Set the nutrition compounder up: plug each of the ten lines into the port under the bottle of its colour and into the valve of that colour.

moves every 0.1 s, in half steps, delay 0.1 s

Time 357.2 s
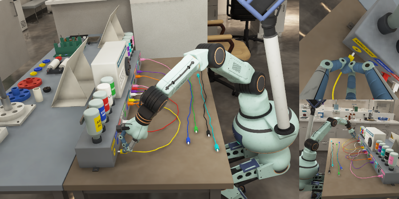C528 R461674488447584504492490599005t500494645i489495626m494513648e553608547

hold
hold
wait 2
R497500500501500498500
R494500501501502496500
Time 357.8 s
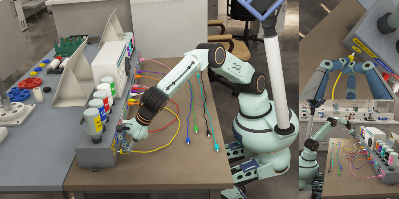C528 R461674488446584504492490599005t500494645i489495626m494513648e553608547

R492500501499504494500
R488498503499504494500
R488500503499504494500
R489500501
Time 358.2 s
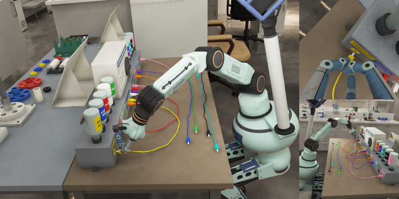C528 R459674488450586505494491599005t500494645i489495626m494513648e552611546

R493500500502500501500
R496502499501500511500
R498504499500498513500
R499500504500490500500
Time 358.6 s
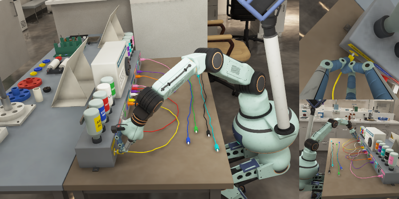C528 R457674488447584506495490599005t500494645i489495626m494513648e551612545

R494496505501488486500
R492492501499500479500
R494496495498512483500
R496502495500518500500
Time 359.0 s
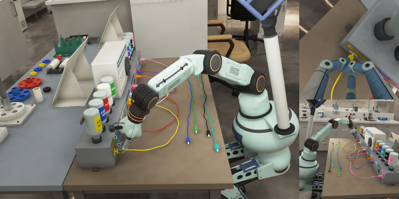C528 R457673488455589504491491599005t500494645i489495626m494513648e549614545

R498504496502514514500
R500504500502502514500
R498504503501490508500
R495500504500492500500
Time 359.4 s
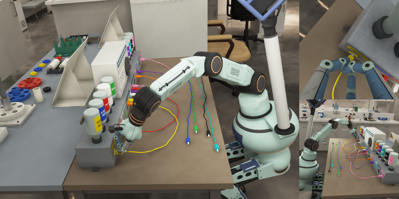C528 R456674488449586507497490599005t500494645i489495626m494512648e550616544

R492500501499496494500
R490500500499500494500
R490500503500500497500
hold
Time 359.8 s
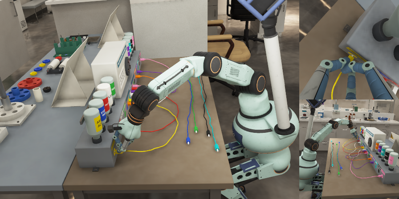C528 R455674488452587506494491599005t500494645i489495626m494512649e549616544

R496502502500500503500
R499502502
R500502500
R500502500
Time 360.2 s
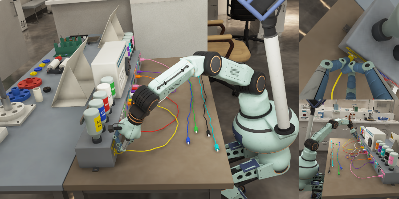C528 R455674488451587506494490599005t500494645i489495626m494513648e549615544

hold
hold
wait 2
Rt500484501m491505500
Rt500486497m489506499
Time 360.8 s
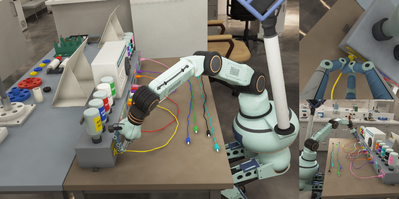C528 R456674488451587506494490599005t500494645i489495626m494512648e549615544

Rt500486497m490507499
Rt500488500m492503500
Rt500495503m497497500
Rt500499504m498494500
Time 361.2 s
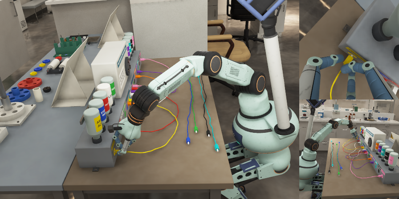C528 R455674488451587506494490599024t500475643i490495626m483518647e549615544

Rm500494499
Rt500503500
hold
Rt500501500m500499500
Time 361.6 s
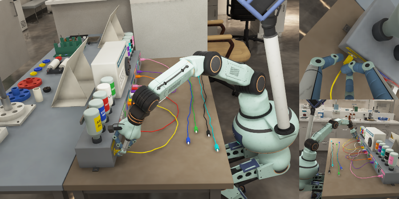C528 R455674488451587506494490599021t500477646i490495626m482512647e549615544

Rm500498500
hold
Rm500499500
hold
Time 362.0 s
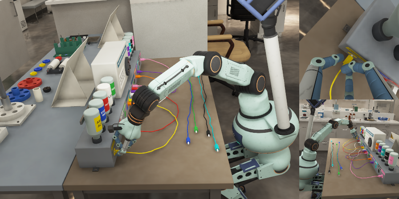C528 R455674488451587506494490599021t500477646i490495626m482511647e549615544

R506498499500498500500m501500499
R516494499503494500500
R523490500511480499500
R523490500525454497500m499500500
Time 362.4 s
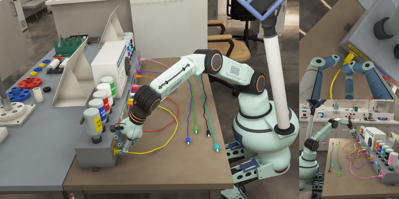C528 R458673488451587505490488599020t500477646i490495626m483510646e550614545

R519494502536432495500
R512494501542420494500
R507496500548412494500
R503498500550408493500
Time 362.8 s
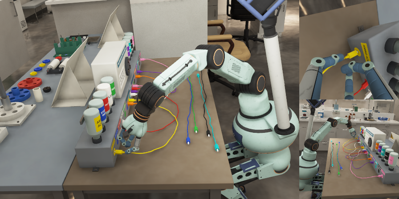C528 R461671488452587504443465574021t500477646i490495626m482510646e552609547

R500500500545414494500
R500502500541424496500
R500500500531444496500
R500500500515474497500
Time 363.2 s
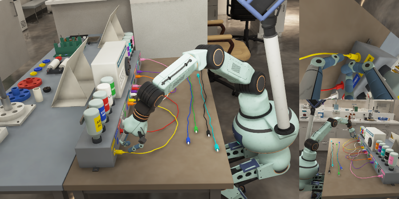C528 R461672488453588504413453515021t500477646i490495626m482510646e552609547

hold
R500500500
hold
Rt500515502i516509492m504498482
R498502499499500502500t500520501i527515482m503499465
